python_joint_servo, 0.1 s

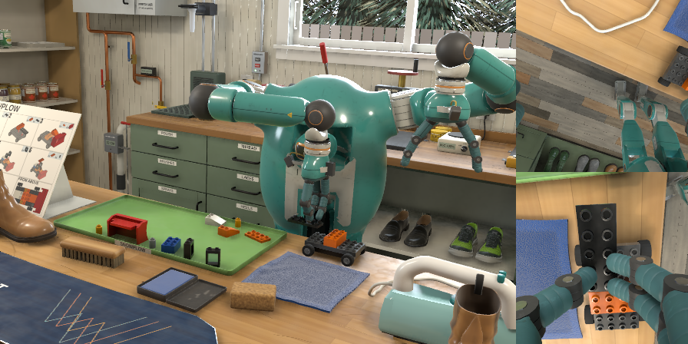R joints 101 34 -75 90 96 -90 -81, 446 3 95, 0 -1 -100, -93 37 -1, 8, tips 0 -13 146, 12 12 147, -12 12 147. L joints 101 67 -61 84 -78 110 -47, 493 271 254, 0 1 -100, 0 -100 -1, 126, tips 0 75 145, 12 -74 147, -12 -74 147. Torso joints 479. Base. Camera 1728 71 541, -95 -15 -26, -17 99 4
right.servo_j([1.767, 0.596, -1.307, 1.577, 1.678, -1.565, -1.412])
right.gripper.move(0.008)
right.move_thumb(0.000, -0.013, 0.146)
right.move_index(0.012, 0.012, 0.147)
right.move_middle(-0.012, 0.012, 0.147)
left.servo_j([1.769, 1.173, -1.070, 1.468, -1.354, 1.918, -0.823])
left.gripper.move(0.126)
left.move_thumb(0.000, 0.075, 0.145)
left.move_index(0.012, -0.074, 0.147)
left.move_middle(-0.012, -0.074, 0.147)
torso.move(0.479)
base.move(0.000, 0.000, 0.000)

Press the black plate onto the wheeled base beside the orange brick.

right.servo_j([1.769, 0.552, -1.307, 1.564, 1.669, -1.560, -1.407])
right.gripper.move(0.000)
right.move_thumb(0.000, 0.003, 0.138)
right.move_index(0.012, -0.002, 0.141)
right.move_middle(-0.012, -0.002, 0.142)
left.servo_j([1.770, 1.172, -1.070, 1.469, -1.354, 1.919, -0.822])
